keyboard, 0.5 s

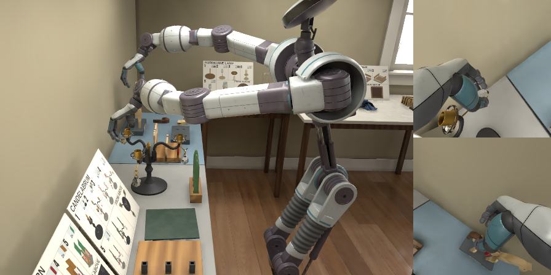R -387 554 2151, 15 99 -7, -97 13 -20, 50, tips 21 23 153, 30 93 154, 6 93 155. L -370 705 1702, 7 97 -22, 100 -6 6, 24, tips 21 -35 153, 34 -79 155, 9 -81 154. Base. Camera 1653, 2 37 93, 100 -4 0

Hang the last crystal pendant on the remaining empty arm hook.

L> d9 f18 s12 q2 x15
